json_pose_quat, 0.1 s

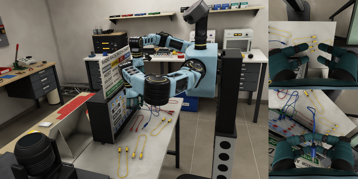R 414 26 1189, 1 -1 -100, -60 80 -2, 0, tips 19 -5 108, 19 6 107, -19 12 108, -19 -12 108. L 333 277 1106, -20 0 -98, -1 100 0, 20, tips 19 18 109, 19 -18 109, -19 -18 109, -19 18 109. Base. Camera -20 1137 1607, 36 -85 -38, -93 -36 -8
{"right": {"position": [0.414, 0.026, 1.189], "rotation": [0.005, -0.314, 0.949, -0.008], "gripper": 0.000, "thumb": [0.019, -0.005, 0.108], "index": [0.019, 0.006, 0.107], "middle": [-0.019, 0.012, 0.108], "ring": [-0.019, -0.012, 0.108]}, "left": {"position": [0.333, 0.277, 1.106], "rotation": [0.100, 0.004, -0.995, 0.001], "gripper": 0.020, "thumb": [0.019, 0.018, 0.109], "index": [0.019, -0.018, 0.109], "middle": [-0.019, -0.018, 0.109], "ring": [-0.019, 0.018, 0.109]}, "base": [0.000, 0.000, 0.000]}

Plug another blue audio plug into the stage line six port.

{"right": {"position": [0.412, 0.013, 1.165], "rotation": [0.007, -0.298, 0.955, -0.017], "thumb": [0.019, 0.005, 0.098], "index": [0.019, -0.011, 0.091], "middle": [-0.019, -0.006, 0.091], "ring": [-0.019, 0.007, 0.091]}, "left": {"position": [0.333, 0.276, 1.106], "rotation": [0.100, 0.004, -0.995, 0.000], "index": [0.019, -0.019, 0.109], "middle": [-0.019, -0.019, 0.109], "ring": [-0.019, 0.019, 0.109]}}
